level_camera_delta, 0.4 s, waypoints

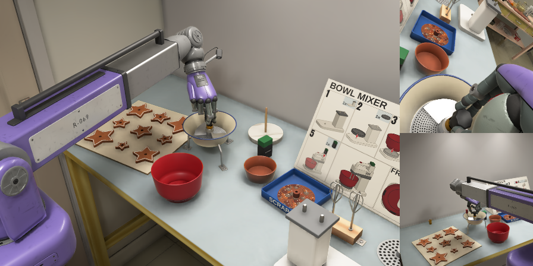R -10 694 1119, 1 100 1, 30 1 -96, 18, tips 14 30 122, 25 62 123, 6 63 122, -8 28 64, -17 31 56. Base. Camera 1683, -3 56 83, 100 5 0

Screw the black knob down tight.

R499500500499513502485t505522492i497489497m500490496r500500499l500500501
